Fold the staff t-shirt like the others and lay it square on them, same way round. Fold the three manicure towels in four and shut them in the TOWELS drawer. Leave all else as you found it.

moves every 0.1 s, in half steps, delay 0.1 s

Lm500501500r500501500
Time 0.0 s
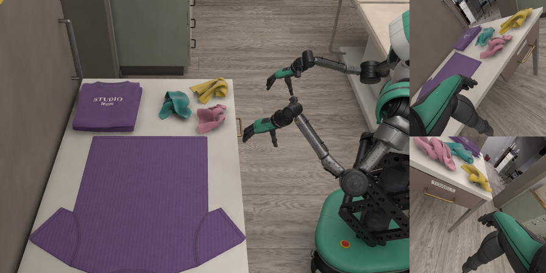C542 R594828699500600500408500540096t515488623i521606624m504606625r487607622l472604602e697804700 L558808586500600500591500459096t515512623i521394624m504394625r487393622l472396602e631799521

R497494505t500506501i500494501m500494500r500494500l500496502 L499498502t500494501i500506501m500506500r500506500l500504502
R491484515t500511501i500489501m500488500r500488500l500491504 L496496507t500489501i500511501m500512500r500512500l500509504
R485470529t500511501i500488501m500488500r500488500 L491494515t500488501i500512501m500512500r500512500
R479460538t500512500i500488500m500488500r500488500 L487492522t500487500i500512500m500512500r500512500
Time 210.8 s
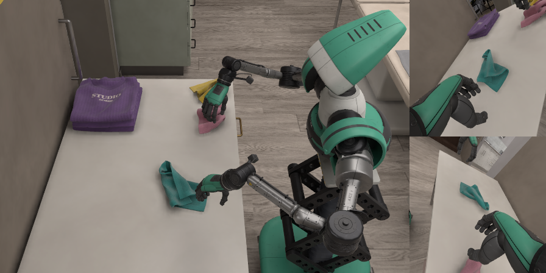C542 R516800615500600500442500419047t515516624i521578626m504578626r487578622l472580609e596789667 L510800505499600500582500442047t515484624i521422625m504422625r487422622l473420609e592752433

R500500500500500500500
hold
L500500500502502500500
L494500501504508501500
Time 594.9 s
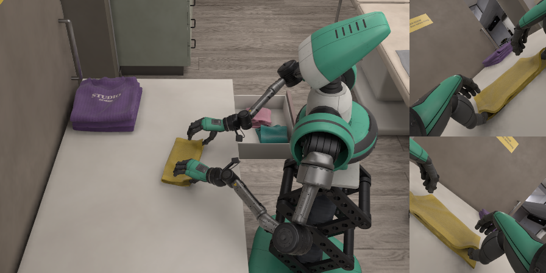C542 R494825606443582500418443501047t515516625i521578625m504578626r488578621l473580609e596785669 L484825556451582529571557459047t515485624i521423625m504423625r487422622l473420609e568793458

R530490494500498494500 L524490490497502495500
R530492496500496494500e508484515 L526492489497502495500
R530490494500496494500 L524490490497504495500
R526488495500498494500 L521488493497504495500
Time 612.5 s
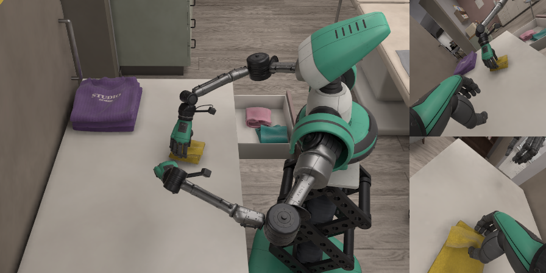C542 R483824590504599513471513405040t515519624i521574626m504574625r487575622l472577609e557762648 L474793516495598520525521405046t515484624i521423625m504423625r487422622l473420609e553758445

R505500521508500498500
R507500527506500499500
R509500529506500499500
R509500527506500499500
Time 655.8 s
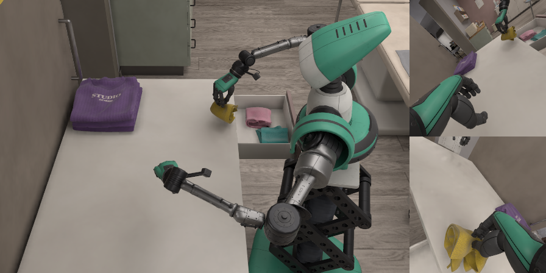C542 R520807644492600496413491451003t512534624i522550626m502553628r487548622l472549609e622751686 L474793516495598520525521405046t515484624i521423625m504423625r487422622l473420609e553757445

R433506495500528506500
R435508496498528507500
R439510495497528505500
R449512495499526504500
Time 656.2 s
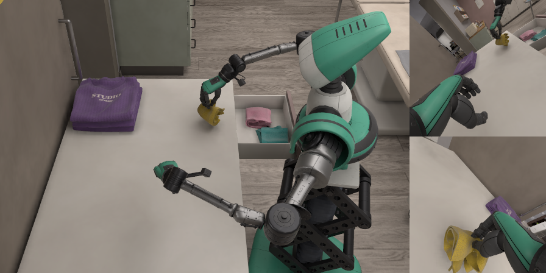C542 R505809643488599497406487469002t511534624i522549625m502553628r487548622l472549609e611757685 L474793516495598520525521405046t515484624i521423625m504423625r487422622l473420609e553757445

R458512496500526506500t510544477e466518490
R471516499500528506500e477514491
R485518498500526506500i496476487
R503534497498520509500
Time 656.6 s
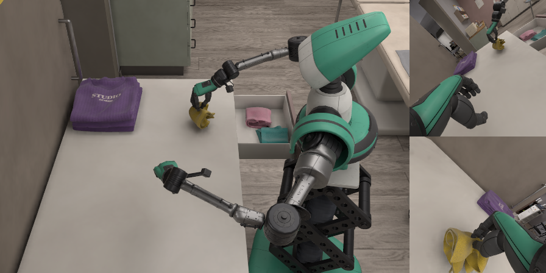C542 R496812643484599499402484489002t510534624i522549625m502554628r487548622l472549609e603762682 L474793516495598520525521405046t515484624i521423625m504423625r487422622l473420609e553758445

R518548497499514513500
R531548500500508506500
R541536500500504498500
R550526502500502494500
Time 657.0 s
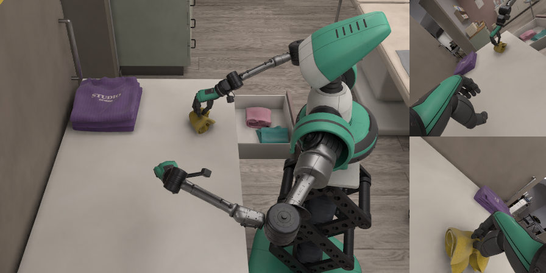C542 R498820642478598500402478500002t509535624i521549625m502554629r487548622l472549609e607766682 L474793516495598520525521405046t515484624i521423625m504423625r487422622l473420609e553757445

R554522501501500489500
R552522501500500484500
R544522501498500478500
R533520500499500480500
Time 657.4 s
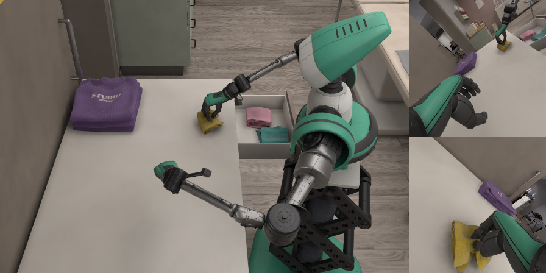C542 R509825643485599501401485500002t510534624i521549625m502554628r487548622l472549609e613764683 L474793516495598520525521405046t515484624i521423625m504423625r487422622l473420609e553757445

R523518500499500482500
R515516500
hold
hold
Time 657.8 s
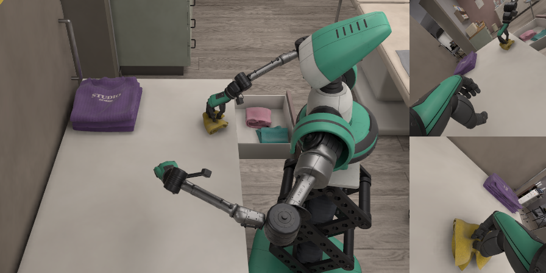C542 R514826642495600500400495500002t510534624i521548625m502553628r487547622l472549609e613762684 L474793515495598520525521405046t515484624i521423625m504423625r487422622l473420609e553757445

hold
R504510501t510540480i497481490m502485491r500503500l500503500
R504506501t507519493i499500499m501503498r500512501l498512502
R504502501t505492500i500523502m499521500r499527501l499525501
R502500500500500498500t504480500i500526501m498520498r499528500l500527500
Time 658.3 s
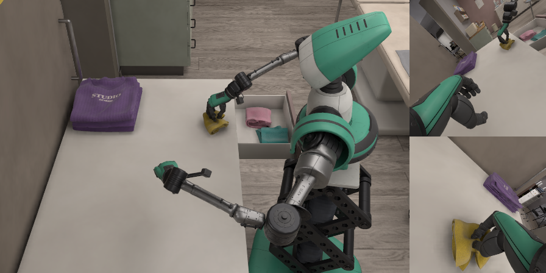C542 R514826643496600501400496500003t511534624i522549625m508556628r487551622l471553610e613762684 L474793516495598520525521405046t515484624i521423625m504423625r487422622l473420609e553758445

R500500502t505475500i499528498m498516497r501522499l502518499
R502500500t503479499i499522497m499515496r502515498l502509499
R506500500t501493500i499516497m498512497r502510498l501504499
R506498500t500501500i500505499m499509498
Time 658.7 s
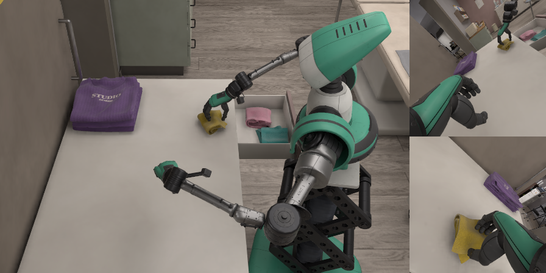C542 R515826643497600500400497500051t515512624i521580624m504577625r488580621l472579610e614762684 L474793516495598520525521405046t515484624i521423625m504423625r487422622l473420609e553757445

R506498500t499504501i500496502m500504500r500501500l500502499
R506500500i500493502m500501501r499496501
R506500500m500499501r499495501
R508500500t500501500i500496501m500498502
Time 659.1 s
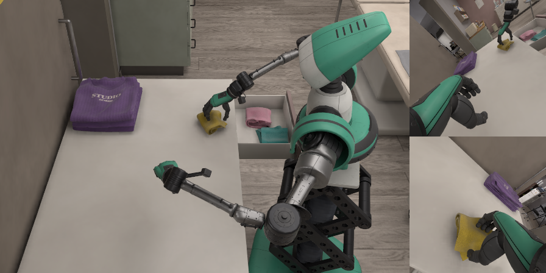C542 R517825643496600500400496500056t515513625i521583625m503586623r488585621l472582609e615761684 L474793516495598520525521405046t515484624i521423625m504423625r487422622l473420609e553757445

R508500500i501497501m500497502r500497501
R508500500i501497500m501497502
R508500500m501497501
R508500500i500498499m501497500
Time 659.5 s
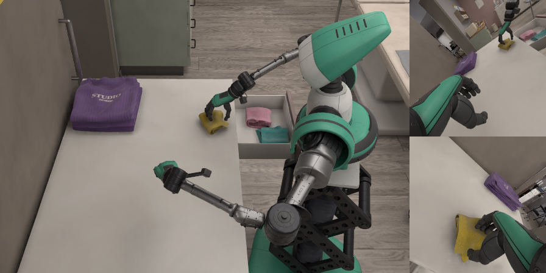C542 R518825643496600500400496500052t515514625i521579626m503582625r488580622l472582609e616760684 L474793516495598520525521405046t515484624i521423625m504423625r487422622l473420609e553757445

R506500500
R506500500m500498500
R508500500m500498500
R508500500i500501500
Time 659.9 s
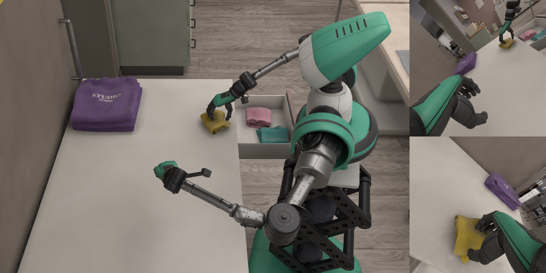C542 R520825643496600500400496500049t515514625i521578625m504580626r488580622l472582609e617760685 L474793516495598520525521405046t515484624i521423625m504423625r487422622l473420609e553757445

hold
hold
hold
R506502500m500499499
R512500499
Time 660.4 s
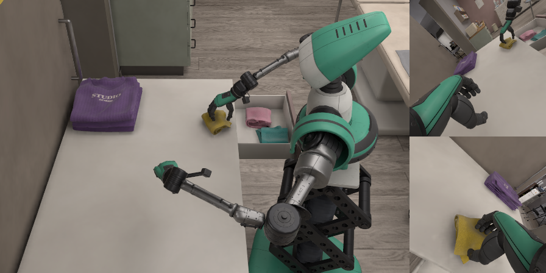C542 R521825643497600500400497500049t515514625i521579625m504579626r488579622l472582609e618759685 L474793516495598520525521405046t515484624i521423625m504423625r487422622l473420609e553757445

R518500499
R523500500
R527502501
R527502499
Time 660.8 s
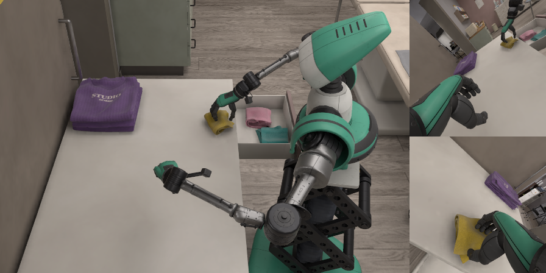C542 R524825643497600500400497500049t515514625i521579625m504579625r488579622l472582609e621757685 L474793516495598520525521405046t515484624i521423625m504423625r487422622l473420609e553757445

R527500499
R527500499
R527502501i500501501m500500501
R527502499
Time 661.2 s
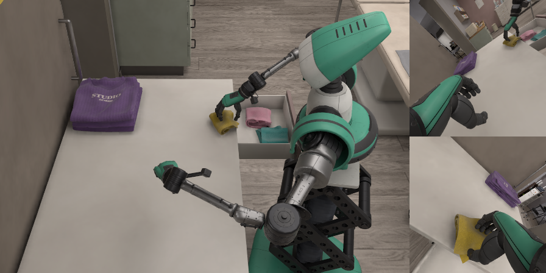C542 R530825643496600501400496500049t515514625i521579625m504579625r488579622l472582609e625754685 L474793516495598520525521405046t515484624i521423625m504423625r487422622l473420609e553757445

R527500499
R525500500m499499500
R521502501
R515502500i499499499
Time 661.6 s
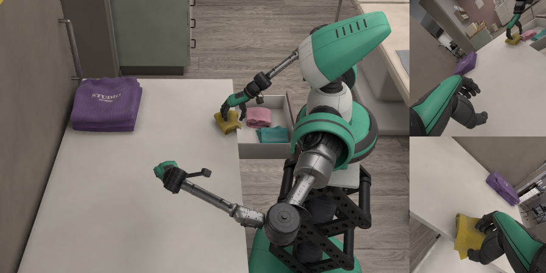C542 R535825642496600501400496500050t515514625i521580626m504580626r488579622l472582609e629750686 L474793516495598520525521405046t515484624i521423625m504423625r487422622l473420609e553757445

R508502500
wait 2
Rm501499499
R500498500
R502492501500500502500i501499500
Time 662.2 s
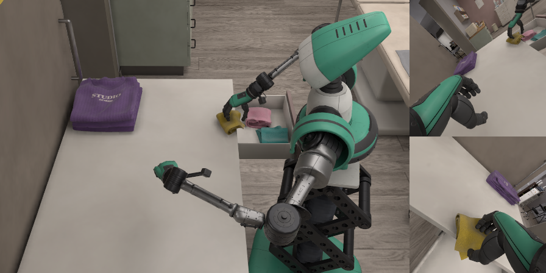C542 R537826642496600501400496500050t515514625i520579625m503579625r488579622l472582609e630749685 L474793516495598520525521405046t515484624i521423625m504423625r487422622l473420609e553757445

R506484500500500508500
R510478499499500513500
R515474500498502517500m500500501
R515480502498502517500i500500501
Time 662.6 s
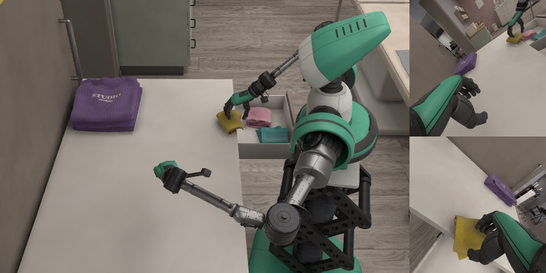C542 R538823643491600501400491500049t515514625i521579625m504579625r488579622l472582609e633746685 L474793516495598520525521405046t515484624i521423625m504423625r487422622l473420609e553757445

R515488500500500516500i500501500m500501500
R515496500501498518500
R516500500501496518500
R519502501500496516500
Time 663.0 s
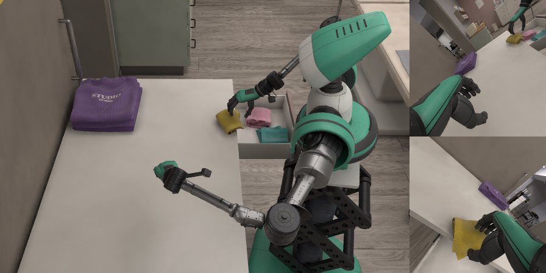C542 R541820643478598501402478501050t515514625i521579625m504579625r488579622l472582609e638740684 L474793516495598520525521405046t515484624i521423625m504423625r487422622l473420609e553757445

R519502501498498517500e523492492
R517502504498498517500
R517502504500498516500
R519502503501498518500
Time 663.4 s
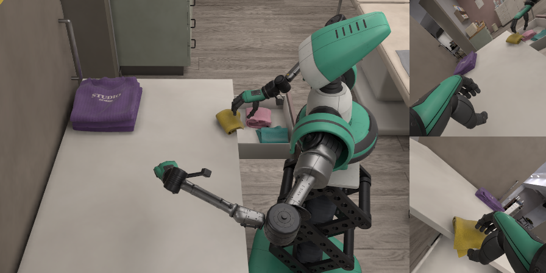C542 R544820643466594499406466500050t515514625i521580625m504580625r488579622l472582609e643737682 L474793516495598520525521405046t515484624i521423625m504423625r487422622l473420609e553758445

R519504501501498518500
R519506503500498516500
R519508503500498516500
R517512504501498518500
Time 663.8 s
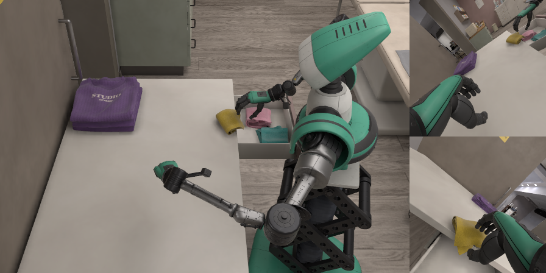C542 R548821644454589499411454498050t515514625i521580625m504580625r488579622l472582609e646737681 L474793516495598520525521405046t515484624i521423625m504423625r487422622l473420609e553758445

R519518501499496519500
R521524501498496517500
R521526501498498517500
R515522502500498515500
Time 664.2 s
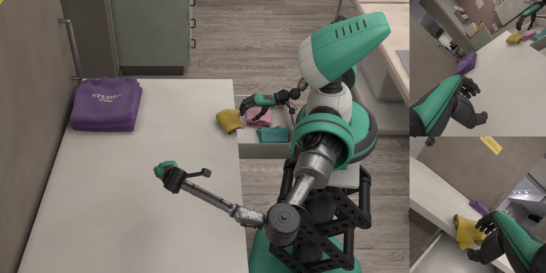C542 R551824645442582498418442497050t515514625i521580625m504580625r488579622l472582609e645739682 L474793516495598520525521405046t515484624i521423625m504423625r487422622l473420609e553758445

R511518501500498508500
R506510500499500504500
hold
hold
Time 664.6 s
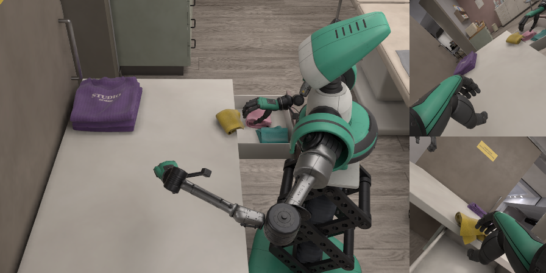C542 R553827645436577497423436497050t515514625i521580625m504580625r488579622l472582609e642742683 L474793516495598520525521405046t515484624i521423625m504423625r487422622l473420609e553758445

hold
R498500509501500504500
R498502515500500508500
R495504522499500511500
